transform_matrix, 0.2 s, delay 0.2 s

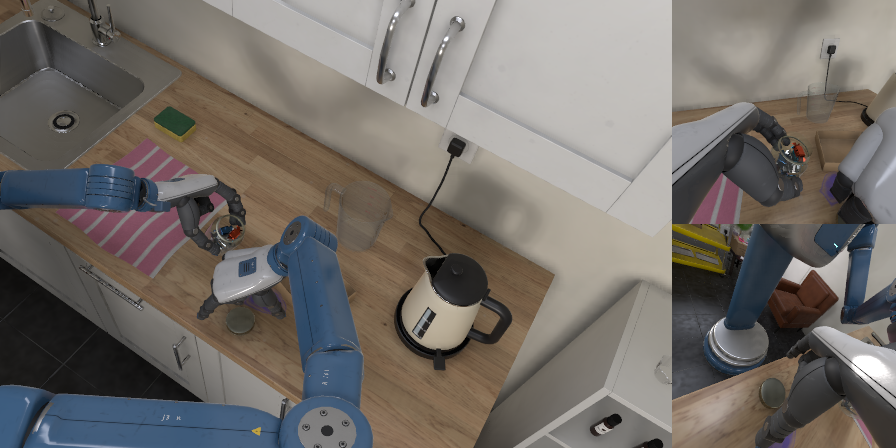R 540 -352 68, -1 0 -100, -59 81 1, 100, tips 21 -16 175, 22 148 176, 9 62 105, -14 57 94, -31 56 84. L 650 -226 131, 6 -55 -83, -100 -7 -2, 64, tips 23 -23 177, 33 -108 178, 9 -109 178, -14 -61 79, -31 -60 72. Camera 118 -697 1232, 52 22 -83, 53 -84 12
right matrix: -0.805 -0.593 -0.008 0.540 -0.593 0.805 0.000 -0.352 0.007 0.005 -1.000 0.068; gripper: 0.100; thumb: 0.021 -0.016 0.175; index: 0.022 0.148 0.176; middle: 0.009 0.062 0.105; ring: -0.014 0.057 0.094; little: -0.031 0.056 0.084
left matrix: 0.048 -0.997 0.060 0.650 -0.830 -0.073 -0.553 -0.226 0.556 -0.024 -0.831 0.131; gripper: 0.064; thumb: 0.023 -0.023 0.177; index: 0.033 -0.108 0.178; middle: 0.009 -0.109 0.178; ring: -0.014 -0.061 0.079; little: -0.031 -0.060 0.072

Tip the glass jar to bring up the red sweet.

right matrix: -0.883 -0.466 -0.058 0.558 -0.468 0.861 0.198 -0.349 -0.042 0.202 -0.978 0.118; gripper: 0.077; thumb: 0.022 -0.001 0.177; index: 0.022 0.128 0.178; middle: 0.009 0.061 0.106; ring: -0.014 0.057 0.093; little: -0.030 0.056 0.085
left matrix: 0.047 -0.997 0.064 0.651 -0.907 -0.070 -0.415 -0.226 0.418 -0.038 -0.908 0.143; gripper: 0.049; thumb: 0.026 -0.063 0.167; index: 0.031 -0.087 0.174; middle: 0.009 -0.089 0.173; ring: -0.015 -0.061 0.079; little: -0.031 -0.059 0.072
